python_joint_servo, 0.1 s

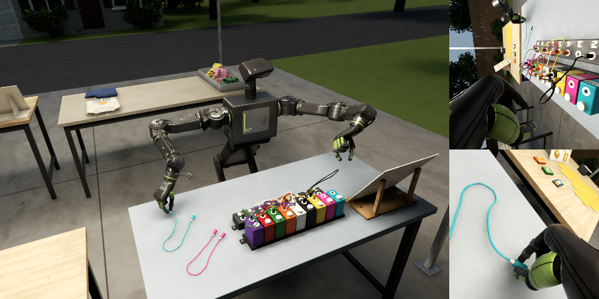R joints 65 91 -74 101 53 -67 80, 419 -583 34, 5 3 -100, 52 -85 0, 1, tips 16 35 125, 17 57 126, 7 46 62, -10 43 55, -22 41 51. L joints 96 31 -68 52 119 -73 -106, 662 147 273, 66 -27 -70, 38 93 0, 13, tips 15 -27 124, 16 -66 126, 7 -44 74, -10 -40 66, -21 -39 59. Torso joints 358. Base. Camera 1524 -659 935, -83 27 -49, 33 94 -4
right.servo_j([1.135, 1.597, -1.294, 1.768, 0.922, -1.175, 1.395])
right.gripper.move(0.001)
right.move_thumb(0.016, 0.035, 0.125)
right.move_index(0.017, 0.057, 0.126)
right.move_middle(0.007, 0.046, 0.062)
right.move_ring(-0.010, 0.043, 0.055)
right.move_little(-0.022, 0.041, 0.051)
left.servo_j([1.674, 0.543, -1.187, 0.913, 2.078, -1.280, -1.845])
left.gripper.move(0.013)
left.move_thumb(0.015, -0.027, 0.124)
left.move_index(0.016, -0.066, 0.126)
left.move_middle(0.007, -0.044, 0.074)
left.move_ring(-0.010, -0.040, 0.066)
left.move_little(-0.021, -0.039, 0.059)
torso.move(0.358)
base.move(0.000, 0.000, 0.000)

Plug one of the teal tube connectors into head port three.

right.servo_j([1.119, 1.650, -1.299, 1.776, 0.982, -1.043, 1.228])
right.gripper.move(0.000)
right.move_thumb(0.019, 0.051, 0.119)
right.move_index(0.018, 0.042, 0.119)
right.move_middle(0.007, 0.045, 0.063)
right.move_little(-0.021, 0.041, 0.052)
left.move_thumb(0.015, -0.028, 0.124)
left.move_index(0.015, -0.067, 0.125)
left.move_little(-0.021, -0.039, 0.060)
